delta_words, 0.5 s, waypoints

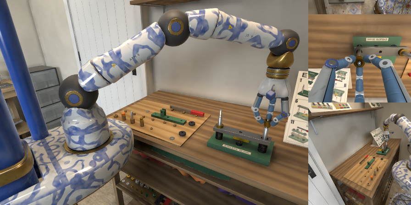R 372 312 558, -1 100 -2, -39 1 92, 22, tips 0 -19 147, 16 9 147, -17 9 146. Base. Camera 464, -2 38 93, 100 6 0

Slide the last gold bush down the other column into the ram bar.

R down 13 tipaway 0 close 15t500509497i492493495m508494496 B500500500
